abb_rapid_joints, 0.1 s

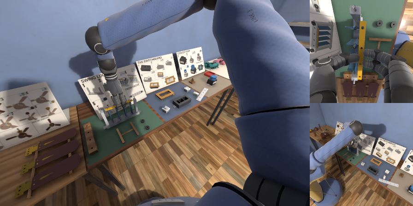R joints 123 12 -112 110 -65 25 -13, 646 84 159, -1 0 -100, -93 -36 1, 7, tips 0 -16 159, 15 13 160, -15 13 160. Torso joints 564. Base. Camera 138 -22 588, 73 -17 -66, -23 -97 0
MoveAbsJ [122.5,12.0,-112.0,110.3,-65.1,25.0,-13.3], vmax, fine, tool0;
g_MoveTo 6.8;
Set_thumb [0.0,-16.3,158.9];
Set_index [15.2,12.9,160.3];
Set_middle [-15.2,13.1,159.6];
Set_torso [564.4];
Set_base [0.0,0.0,0.0];

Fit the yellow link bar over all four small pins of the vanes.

MoveAbsJ [122.4,11.8,-112.1,110.4,-65.0,24.4,-13.1], vmax, fine, tool0;
g_MoveTo 0.0;
Set_thumb [0.0,-13.4,157.5];
Set_index [15.2,10.0,159.1];
Set_middle [-15.2,11.6,159.0];
